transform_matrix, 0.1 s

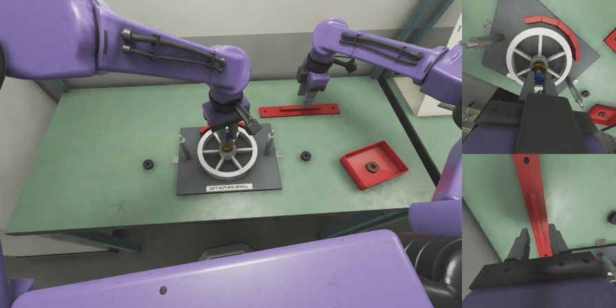R 574 -326 67, 0 0 -100, -100 9 0, 40. L 431 -51 123, 0 0 -100, 29 -96 0, 20. Base. Head -9 61. Camera 115 -11 597, 48 -8 -87, -16 -99 0
right matrix: -0.092 -0.996 0.003 0.574 -0.996 0.092 0.000 -0.326 0.000 -0.003 -1.000 0.067; gripper: 0.040
left matrix: 0.956 0.293 -0.001 0.431 0.293 -0.956 -0.001 -0.051 -0.002 0.001 -1.000 0.123; gripper: 0.020
base: 0.000 0.000 0.000
head: -0.158 1.065

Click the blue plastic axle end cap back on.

right matrix: -0.089 -0.996 0.001 0.574 -0.996 0.089 0.001 -0.326 -0.001 -0.001 -1.000 0.066
left matrix: 0.956 0.292 0.000 0.431 0.292 -0.956 -0.001 -0.051 0.000 0.001 -1.000 0.123; gripper: 0.000
